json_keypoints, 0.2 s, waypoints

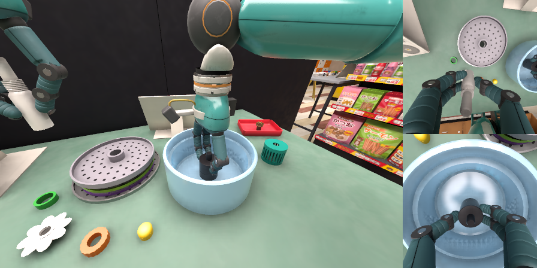R 416 -75 52, 1 0 -100, 99 16 1, 34, tips 0 -26 145, 12 25 146, -12 26 147. L 416 180 193, 1 0 -100, 1 -100 0, 11, tips 0 14 144, 12 -13 146, -12 -14 146. Base. Head -11 30. Camera 196 -17 250, 85 -16 -50, -19 -98 0
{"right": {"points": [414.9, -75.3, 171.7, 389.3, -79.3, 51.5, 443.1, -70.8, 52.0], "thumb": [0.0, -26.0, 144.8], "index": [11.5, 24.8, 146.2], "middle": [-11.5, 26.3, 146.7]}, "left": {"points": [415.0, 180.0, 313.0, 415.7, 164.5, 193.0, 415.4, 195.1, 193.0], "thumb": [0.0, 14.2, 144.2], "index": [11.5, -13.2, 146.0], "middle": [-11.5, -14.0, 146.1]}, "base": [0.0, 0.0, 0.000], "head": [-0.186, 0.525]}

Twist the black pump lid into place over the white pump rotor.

{"right": {"points": [415.6, -74.5, 170.5, 397.2, -69.1, 50.3, 435.6, -80.3, 50.6], "thumb": [0.0, 2.0, 133.8], "index": [11.5, 1.8, 138.2], "middle": [-11.5, 1.3, 137.7]}, "left": {"points": [414.7, 179.8, 313.6, 415.5, 169.5, 193.6, 415.3, 189.7, 193.5], "thumb": [0.0, -9.0, 131.9], "index": [11.5, 4.9, 137.9], "middle": [-11.5, 5.6, 136.8]}, "base": [0.1, 0.4, 0.000], "head": [-0.184, 0.524]}
